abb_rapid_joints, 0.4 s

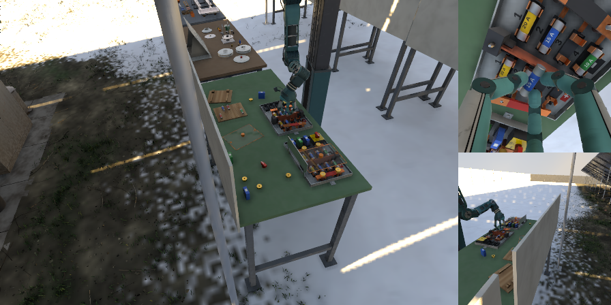R joints -92 7 96 -40 -93 -108, 138 359 933, 1 0 -100, -97 -25 -1, 19, tips 0 -19 153, 15 9 152, -15 9 152. Torso joints 834. Base. Camera 408 1679 1890, 6 -72 -69, -100 1 -9
MoveAbsJ [-92.4,7.4,96.2,-39.8,-92.7,-108.3], vmax, fine, tool0;
g_MoveTo 19.4;
Set_thumb [0.0,-19.0,152.9];
Set_index [15.3,8.8,152.3];
Set_middle [-15.0,8.7,151.7];
Set_torso [834.4];
Set_base [0.0,0.0,0.0];

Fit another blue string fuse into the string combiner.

MoveAbsJ [-98.7,11.1,87.9,-40.0,-93.1,-100.4], vmax, fine, tool0;
g_MoveTo 16.8;
Set_thumb [0.0,-17.0,152.6];
Set_index [14.8,8.1,152.6];
Set_middle [-14.3,8.0,151.3];
